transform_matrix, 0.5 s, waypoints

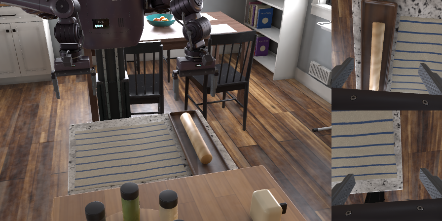R 420 -147 225, 0 0 -100, 0 -100 0, 110. L 572 225 249, 0 0 -100, 0 -100 0, 110. Base. Camera 1536 -77 727, -86 19 -47, 22 98 -1
right matrix: 1.000 -0.001 -0.003 0.420 -0.001 -1.000 -0.001 -0.147 -0.003 0.001 -1.000 0.225; gripper: 0.110
left matrix: 1.000 0.000 -0.003 0.572 0.000 -1.000 0.000 0.225 -0.003 0.000 -1.000 0.249; gripper: 0.110
base: 0.000 0.000 0.000

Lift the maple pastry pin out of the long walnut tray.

right matrix: 1.000 -0.001 -0.002 0.420 -0.001 -1.000 -0.001 -0.147 -0.002 0.001 -1.000 0.166
left matrix: 1.000 0.000 -0.002 0.571 0.000 -1.000 -0.001 0.225 -0.002 0.001 -1.000 0.190
